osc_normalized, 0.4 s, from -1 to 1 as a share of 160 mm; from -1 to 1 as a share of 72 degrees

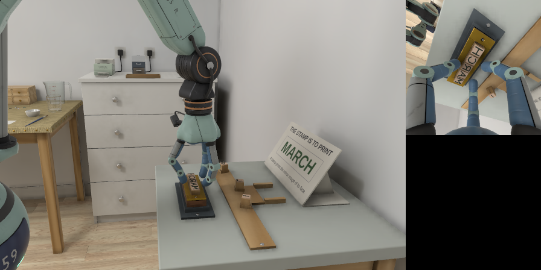R 370 213 59, 2 1 -100, 97 25 2, 40, tips 0 -35 147, 21 12 147, -22 13 146. Base. Camera 428 -441 351, -7 96 -28, 100 8 2

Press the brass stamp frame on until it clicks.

[-0.031, -0.010, -0.017, 0.000, 0.000, 0.000, 0.63, 0.000, 0.027, -0.005, -0.016, -0.007, -0.007, 0.017, -0.008, -0.007, 0.000, 0.000, 0.000]
